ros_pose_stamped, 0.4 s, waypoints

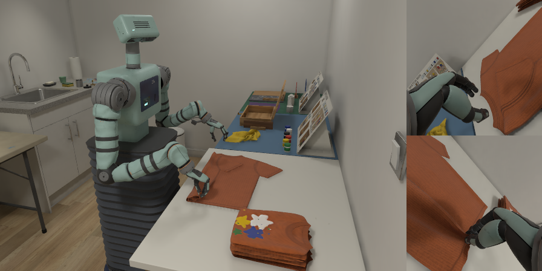R 384 -218 36, 0 0 -100, 100 -1 0, 0, tips 12 32 105, 18 40 105, 4 39 105. L 353 217 102, 18 0 -98, -98 1 -18, 38, tips 13 -14 104, 18 -65 105, 4 -64 105. Base. Camera 707 -1239 690, -27 90 -35, 96 28 -3
right_pose: {position: {x: 0.3843, y: -0.2179, z: 0.0363}, orientation: {x: 0.710, y: 0.705, z: 0.003, w: 0.000}}
right_gripper: {position: 0.0000}
right_thumb: {thumb_x: 0.0124, thumb_y: 0.0320, thumb_z: 0.1050}
right_index: {index_x: 0.0182, index_y: 0.0404, index_z: 0.1050}
right_middle: {middle_x: 0.0039, middle_y: 0.0388, middle_z: 0.1052}
left_pose: {position: {x: 0.3526, y: 0.2174, z: 0.1018}, orientation: {x: -0.700, y: 0.709, z: -0.063, w: 0.062}}
left_gripper: {position: 0.0379}
left_thumb: {thumb_x: 0.0128, thumb_y: -0.0138, thumb_z: 0.1044}
left_index: {index_x: 0.0175, index_y: -0.0646, index_z: 0.1053}
left_middle: {middle_x: 0.0035, middle_y: -0.0640, middle_z: 0.1051}
base: {forward: 0.0000, left: 0.0000, turn_left: 0.000}

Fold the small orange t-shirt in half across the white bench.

right_pose: {position: {x: 0.3858, y: -0.2186, z: 0.0524}, orientation: {x: 0.710, y: 0.705, z: 0.002, w: 0.000}}
right_thumb: {thumb_x: 0.0169, thumb_y: 0.0635, thumb_z: 0.0886}
right_index: {index_x: 0.0144, index_y: 0.0196, index_z: 0.0935}
right_middle: {middle_x: 0.0043, middle_y: 0.0290, middle_z: 0.0996}
left_pose: {position: {x: 0.3524, y: 0.2174, z: 0.1019}, orientation: {x: -0.700, y: 0.709, z: -0.063, w: 0.063}}
left_gripper: {position: 0.0378}
left_thumb: {thumb_x: 0.0128, thumb_y: -0.0135, thumb_z: 0.1041}
left_index: {index_x: 0.0179, index_y: -0.0648, index_z: 0.1048}
left_middle: {middle_x: 0.0035, middle_y: -0.0640, middle_z: 0.1052}
